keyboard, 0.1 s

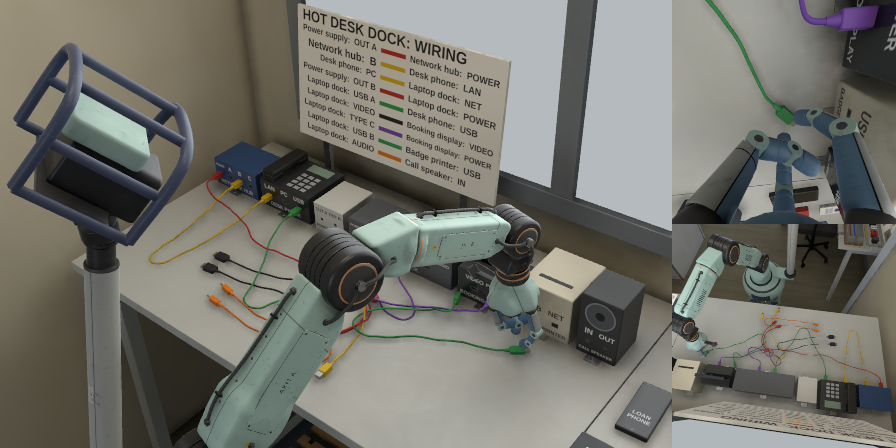R 259 1138 1203, 7 100 2, 97 -7 23, 31, tips 0 28 102, 18 11 146, -19 11 146. Base. Camera 1179, -4 58 81, 100 7 0

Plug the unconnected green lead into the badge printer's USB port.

> d1 e1
